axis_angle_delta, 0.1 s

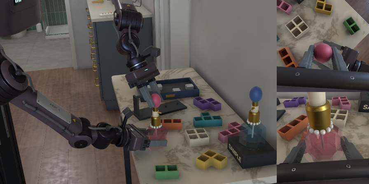R 550 -3 34, 70 63 -34, 67 -75 0, 76. L 550 -4 171, 45 -21 -87, -44 -90 0, 36. Base. Camera 756 -1039 657, -23 89 -39, 97 22 -5

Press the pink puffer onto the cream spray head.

right position: 0.0 0.0 -0.1; rotation: -0.98 0.18 0.03 0.5; gripper: 9.4
left position: 0.0 0.0 -0.1; gripper: 5.4
base: 0.0 0.0 0.0
